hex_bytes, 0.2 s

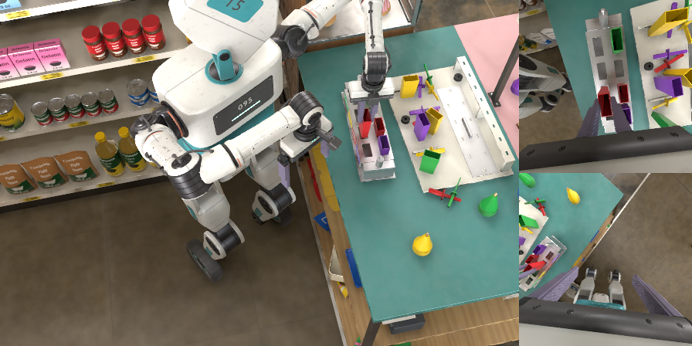R 42 1361 808, 0 100 0, -76 0 -64, 128. L 246 1578 1112, -2 100 0, 100 2 9, 25. Base. Camera 1728, -5 86 50, 100 6 0

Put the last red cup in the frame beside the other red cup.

80080080080080080000080080689E7F77F77F9D6B800800800
